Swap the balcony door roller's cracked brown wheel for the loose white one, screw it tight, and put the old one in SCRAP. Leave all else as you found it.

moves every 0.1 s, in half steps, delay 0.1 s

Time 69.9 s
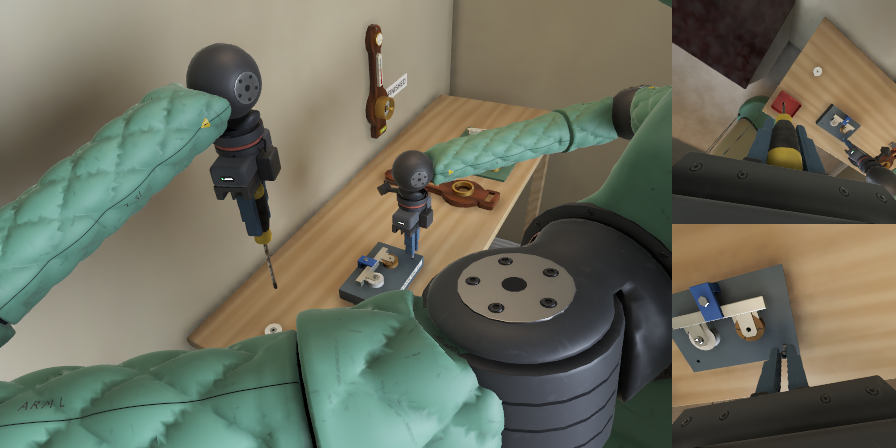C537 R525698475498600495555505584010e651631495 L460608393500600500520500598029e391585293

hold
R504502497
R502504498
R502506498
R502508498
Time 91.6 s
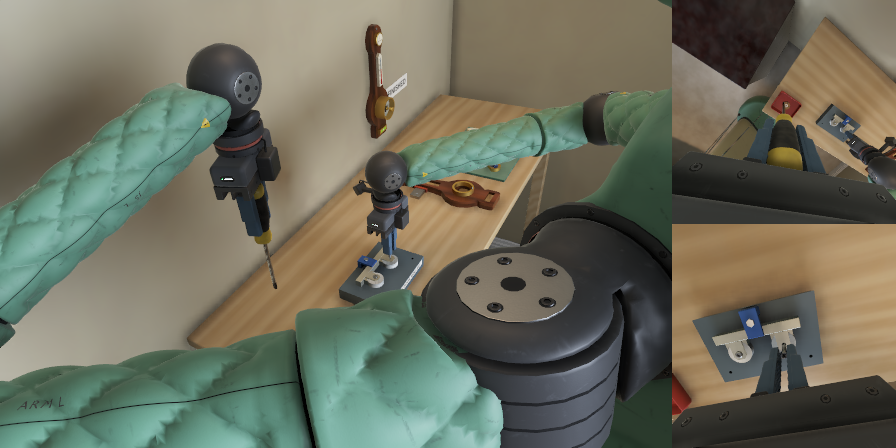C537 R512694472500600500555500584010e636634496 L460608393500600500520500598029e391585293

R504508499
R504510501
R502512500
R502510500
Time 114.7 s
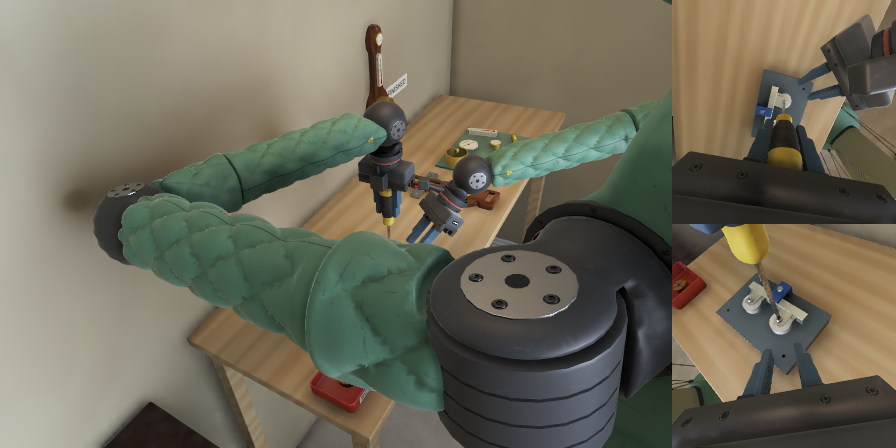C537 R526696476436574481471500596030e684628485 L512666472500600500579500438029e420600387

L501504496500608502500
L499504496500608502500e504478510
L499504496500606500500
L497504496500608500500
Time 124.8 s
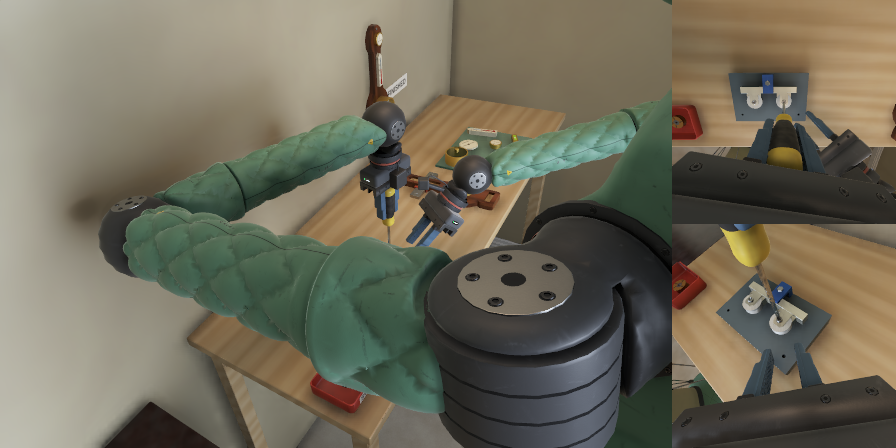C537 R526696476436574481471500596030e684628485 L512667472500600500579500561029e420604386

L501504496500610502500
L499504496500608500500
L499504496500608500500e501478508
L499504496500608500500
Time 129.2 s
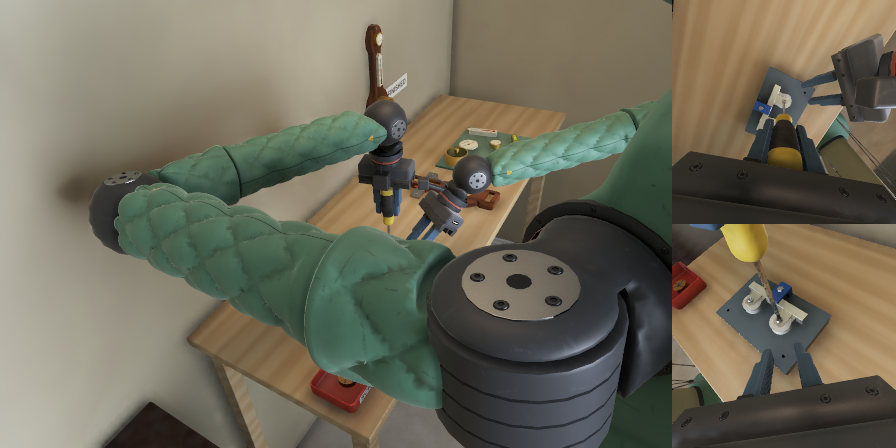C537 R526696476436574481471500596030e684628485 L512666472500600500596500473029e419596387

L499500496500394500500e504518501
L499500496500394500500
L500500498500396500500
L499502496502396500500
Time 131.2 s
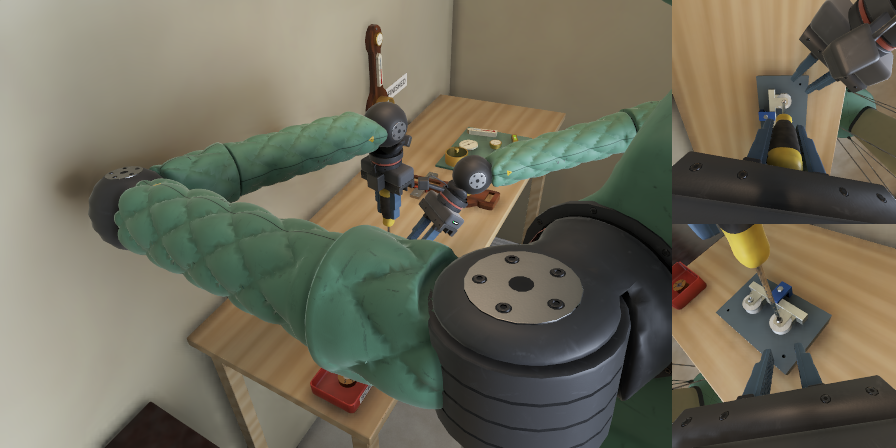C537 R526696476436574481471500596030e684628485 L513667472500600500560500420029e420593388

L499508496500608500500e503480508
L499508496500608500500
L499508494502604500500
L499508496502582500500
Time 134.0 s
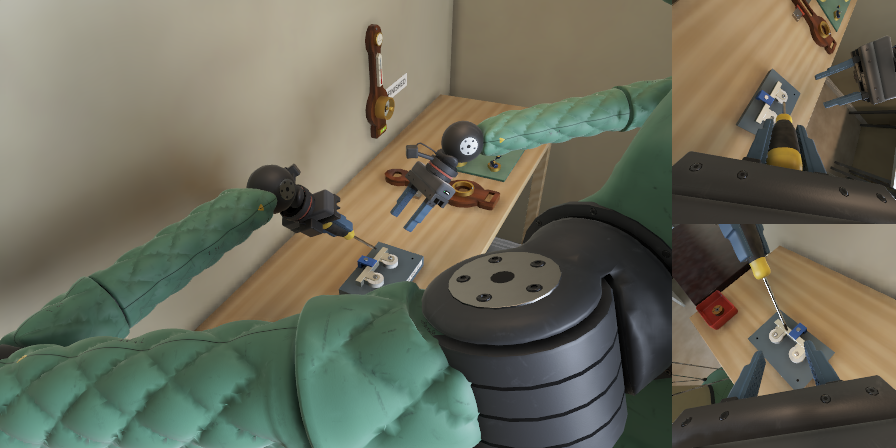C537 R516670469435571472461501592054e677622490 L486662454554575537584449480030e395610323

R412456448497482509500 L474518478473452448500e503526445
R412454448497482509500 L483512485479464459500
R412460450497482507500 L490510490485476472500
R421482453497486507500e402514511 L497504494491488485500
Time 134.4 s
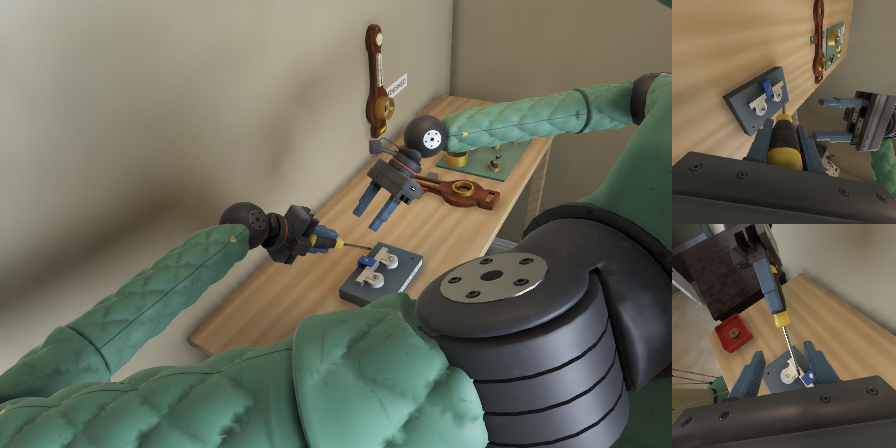C537 R495660458436567462449500586054e656626496 L480665450565560546557421522030e395615309

R436508458497492505500 L500502498
R449526462
R462534470
R474530478
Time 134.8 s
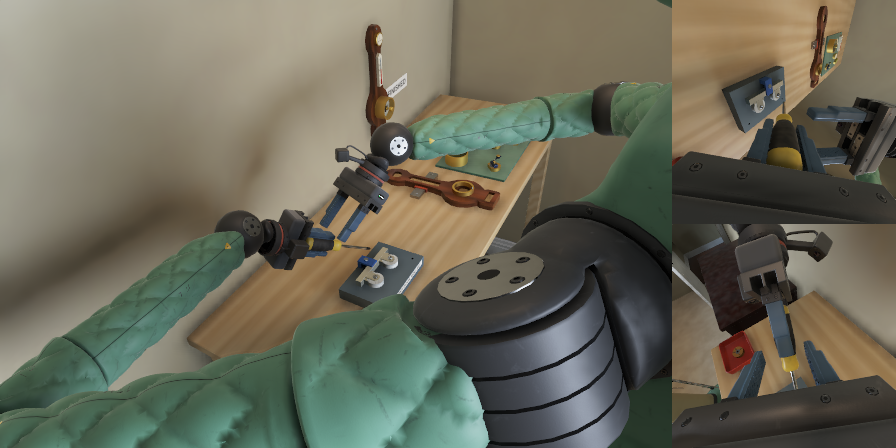C537 R479661448437564456442500582054e636631497 L479666449567557547550418528030e396615307

R483522485500500500460
R492512491500500500460
R500504498502500500460
R502500500502500500464
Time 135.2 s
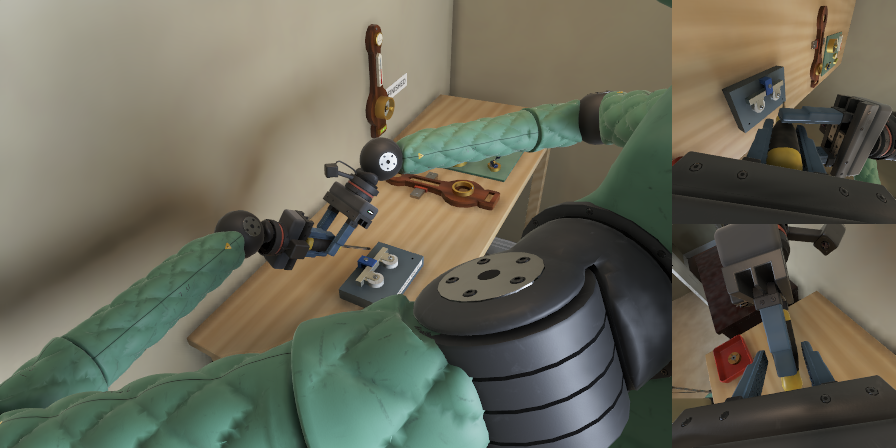C537 R475665446437564455442500582036e633633496 L479666449567558547551418528030e396615307

hold
L502500500
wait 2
L502500500500500500524
hold
R504502499500500502500
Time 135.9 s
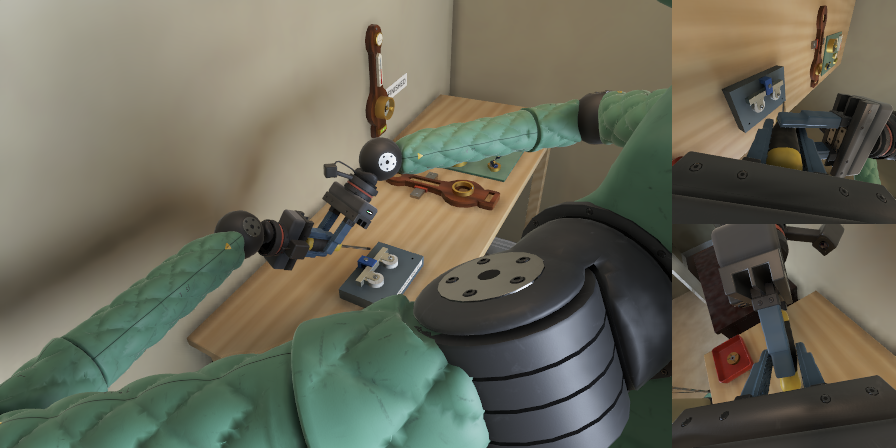C537 R475665446437564456443500582033e633633496 L479666449567557547551418528030e396615307

hold
R504498499
hold
L497496494
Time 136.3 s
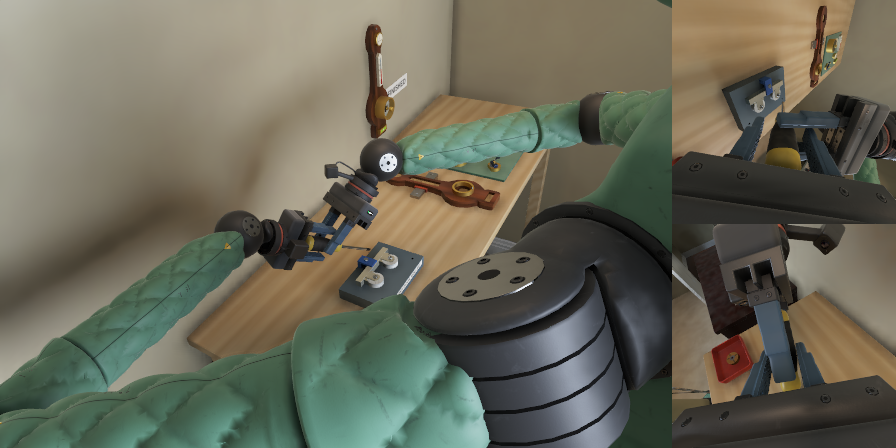C537 R475665446437564456443500582033e633633496 L479666449567557547550418528054e396615307

L485484486
L469470473
L453456462
L441446453
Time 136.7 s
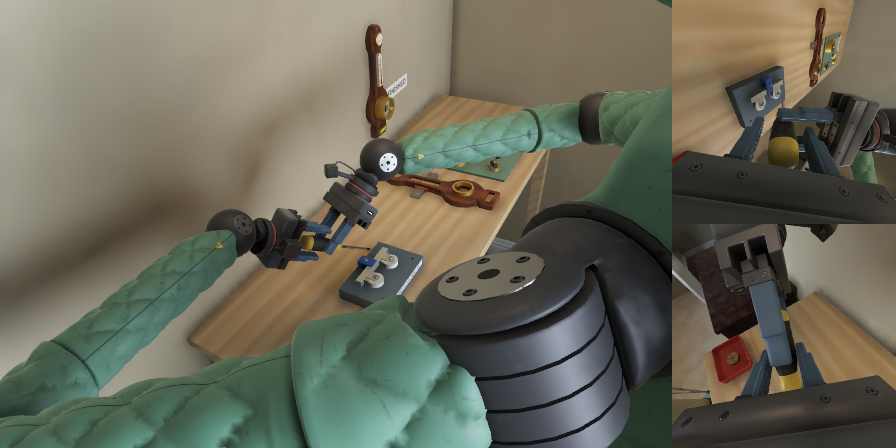C537 R475665446437564456443500582033e633633496 L475662446567557547551418528054e395613302

L437440452498500502500
L443442455493500507540
L459444461485498517540
R512506498502498498500 L474446468480498524540
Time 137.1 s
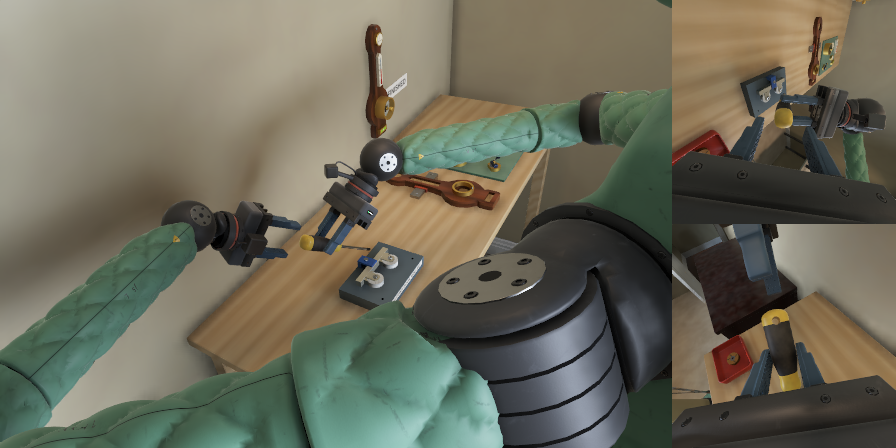C537 R475665445437564456443500582033e633633496 L461650436565560546552420530054e394604288

R525514494505494495500 L481448473478498526536
R544524486510488490500 L483452474476496526500
R561534479516484487500 L483454474478496526500
R573540475518480485500 L486462478481498522500
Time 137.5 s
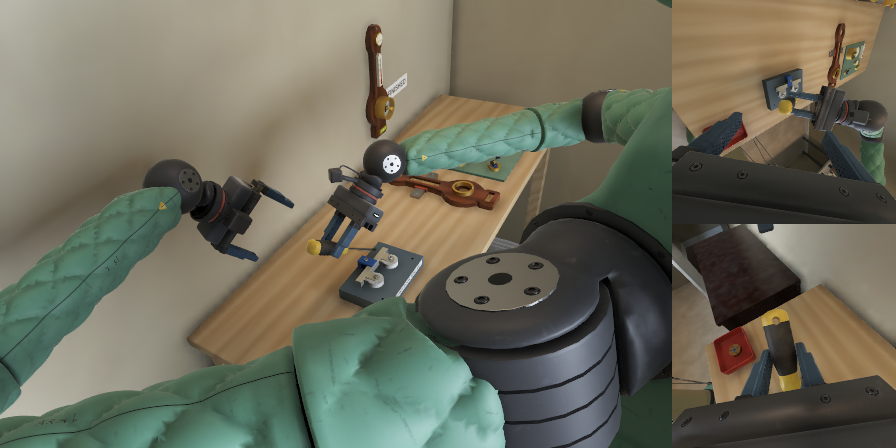C537 R480668444442568456439499579033e635632496 L455638430551578537565437543110e393594288

R579544474519478482500 L493472483486498515500
R581546474521478480500 L496484490493498507500
R581544474521478480500e506474509 L499494496497500505500e496490515
R579544476521478480500
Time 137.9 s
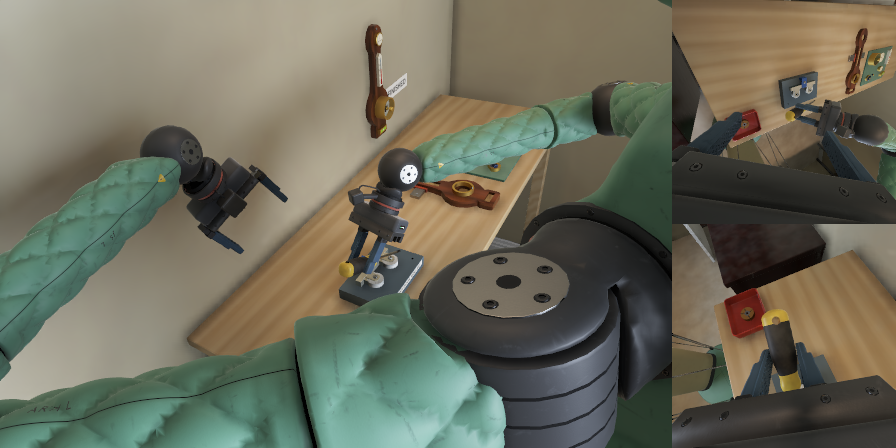C537 R496677439457581459427496568033e640628497 L453632426541586529571449550110e392590289

R581544476521476480500
R577548476519478482500
R577558478519478482500
R560568483516484485500
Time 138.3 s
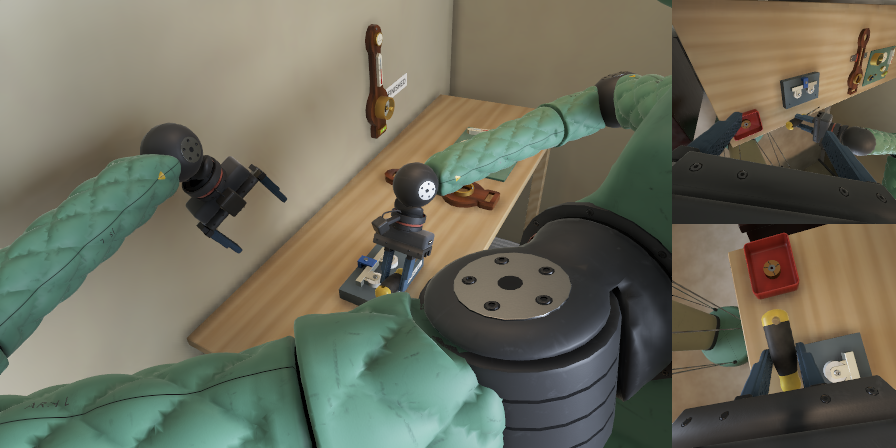C537 R512687434476591467416498555033e642625499 L453632426540587529571450550110e392588290

R535580490509490492500
R513576496504496497500e490526492
R506560499e491518493
R504540499
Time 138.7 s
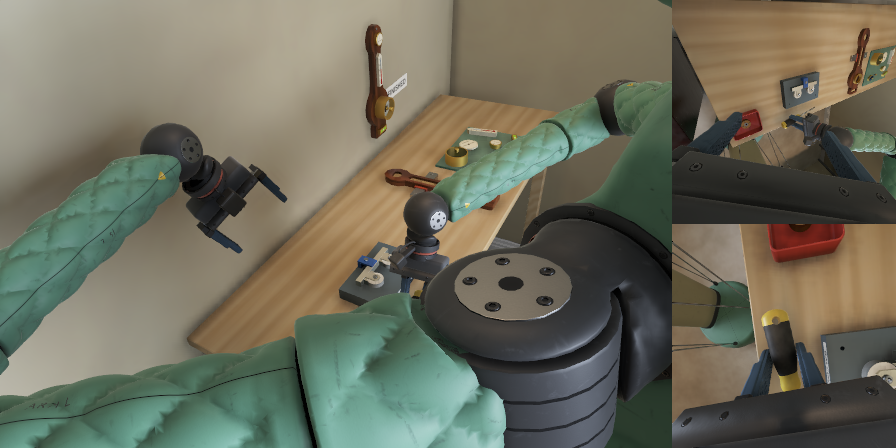C537 R521703431485595472412500547033e642629497 L453632426540587529571450550110e392589290

R502526500
R502516500
hold
R502502498
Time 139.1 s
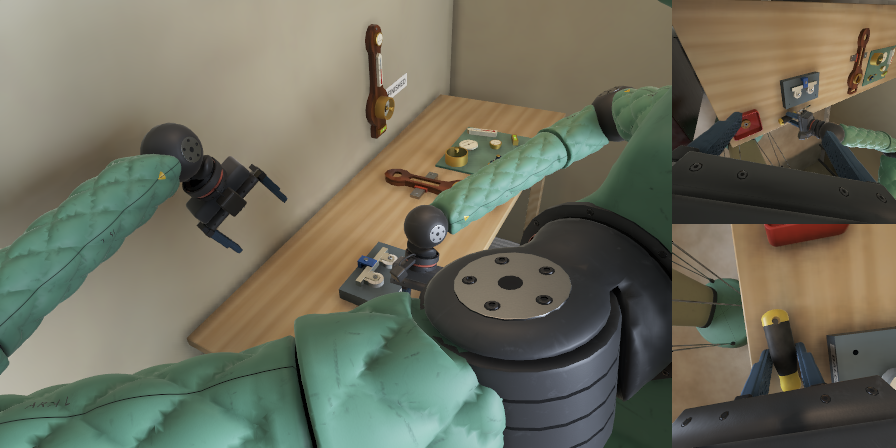C537 R521710431485595472412500547033e642632496 L453632426540587529571450550110e392588290

hold
hold
hold
R504500499
R506500501 L508500501
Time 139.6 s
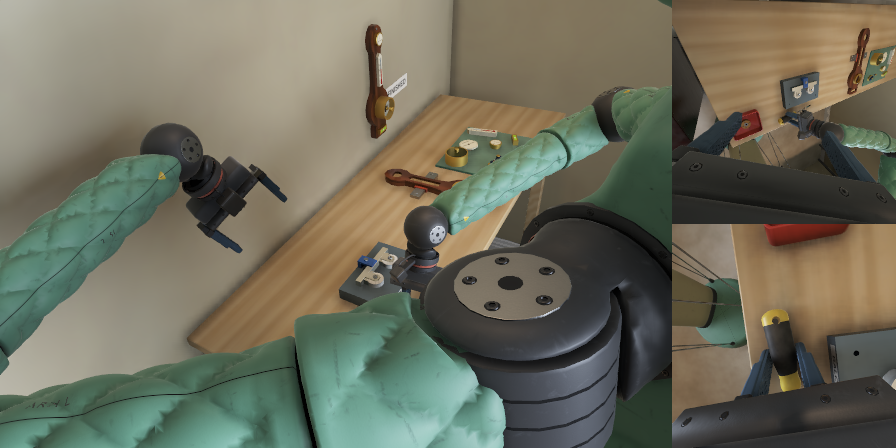C537 R521710431485595472412500547033e642632496 L453632426540587529571450550110e392588290

hold
R504502501 L506502501
hold
L504500499
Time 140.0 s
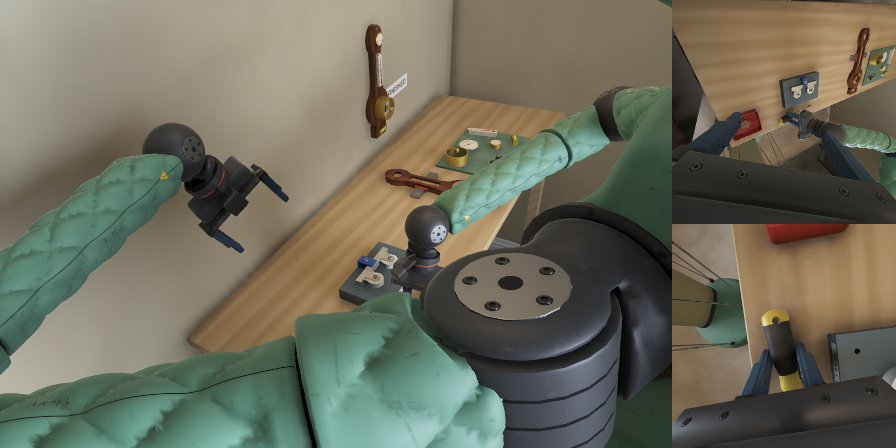C537 R521710431485595472412500547033e642632496 L453632426540587529571450550110e392589290

hold
R502500500500500500521
hold
hold
hold
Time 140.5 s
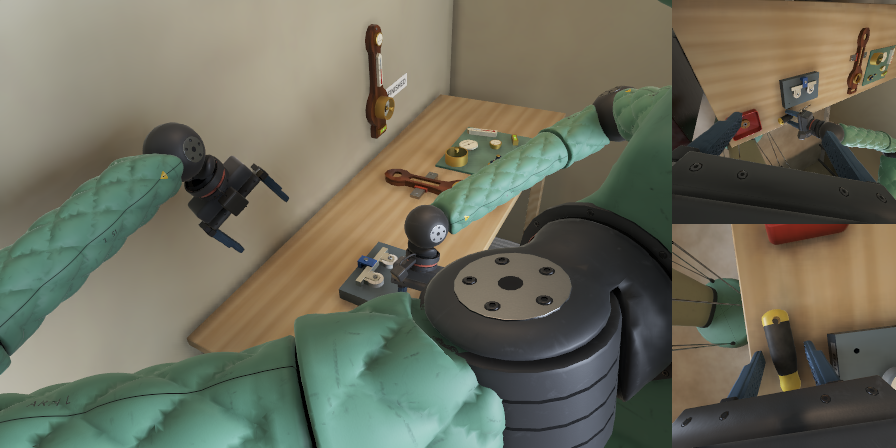C537 R521710431485595472412500547054e642632496 L453632426540587529571450550110e392589290

R504492501
R507476507
R508454513
R511430516
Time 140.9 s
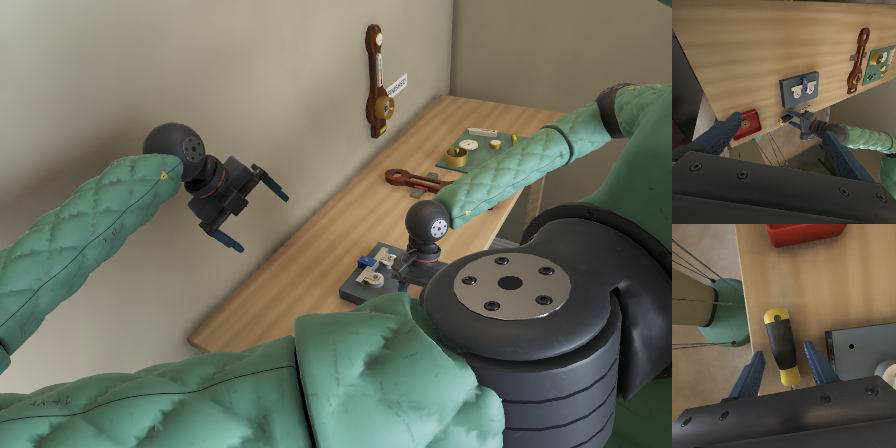C537 R522706432485595472412500547054e643630496 L453632426540587529571450550110e392589290

R510412512
R507404505e501450518
R502402500500500500540e495448519
R500400498500500500540e491452516
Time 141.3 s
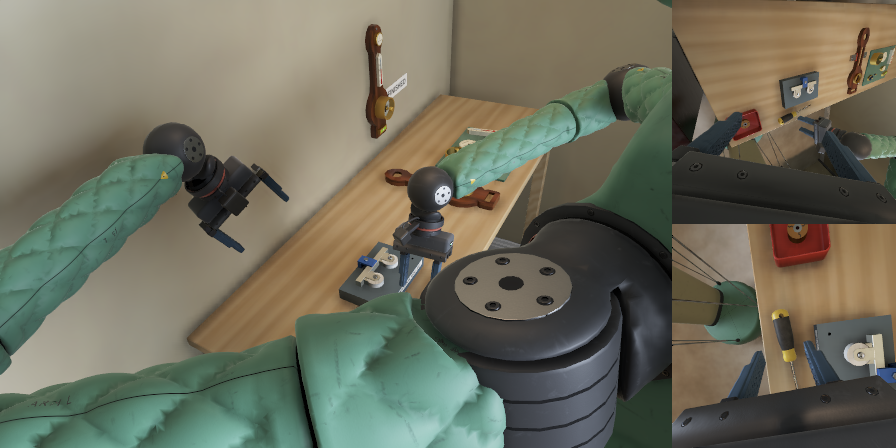C537 R523686435485595472412500548054e646621499 L453632426540587529571450550110e392589290

R502404498500500500540e490452514
R503412495500500500540
R502428498500500500532
R502450498
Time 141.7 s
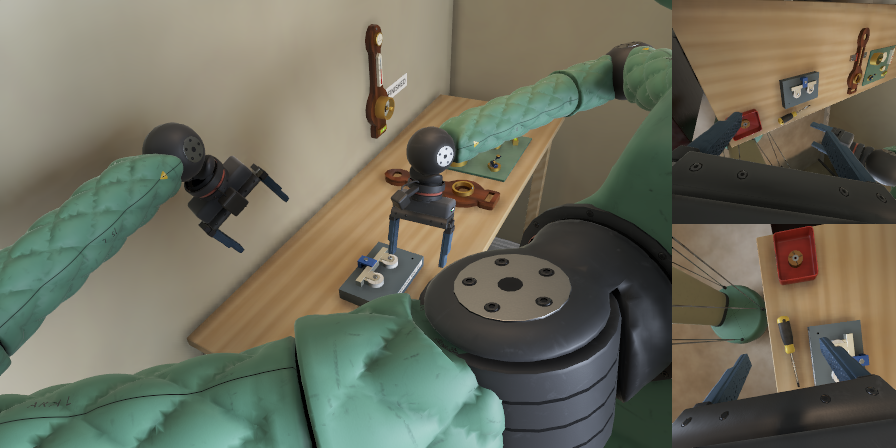C537 R523666434485595473412499548094e645611502 L453632426540587529571450550110e392589290

R502470500
hold
hold
R504502497
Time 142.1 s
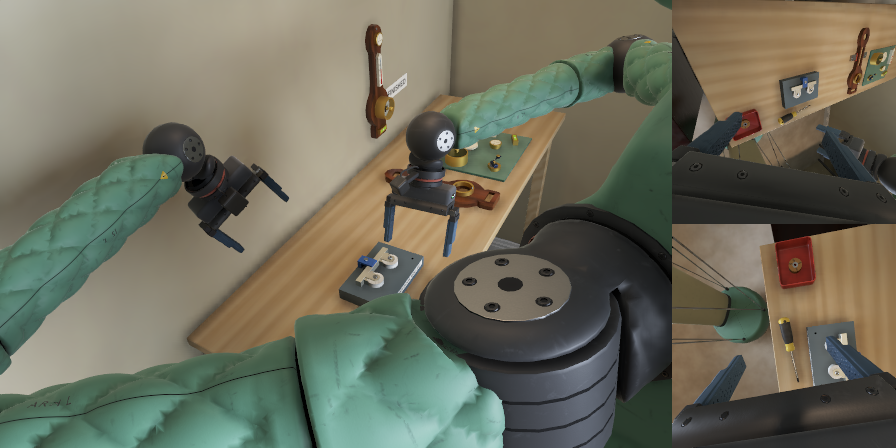C537 R523660434485595473412500548110e645607503 L453632426540587529571450550110e392589290

hold
hold
hold
hold
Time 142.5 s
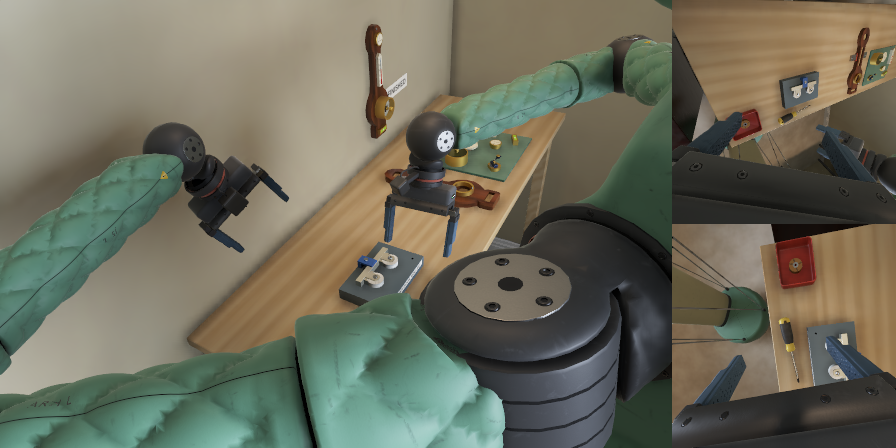C537 R523660434485595473412500548110e645607503 L453632426540587529571450550110e392589290

hold
hold
hold
hold
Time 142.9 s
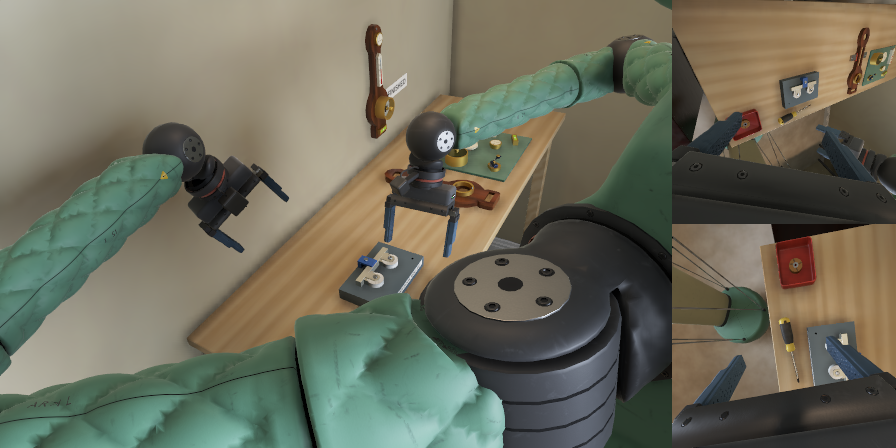C537 R523660434485595472412500548110e645607503 L453632426540587529571450550110e392589290

done
